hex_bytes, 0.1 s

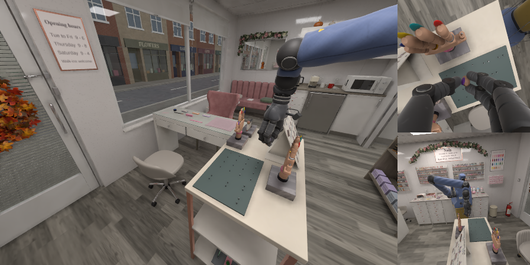R 326 321 528, 0 100 1, -87 0 -48, 8, tips 0 -16 176, 15 15 178, -15 14 178. Camera 1413, 0 47 88, 100 0 0

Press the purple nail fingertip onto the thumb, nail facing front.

8CD7C17207FF802973FFF800800800800800800800800800
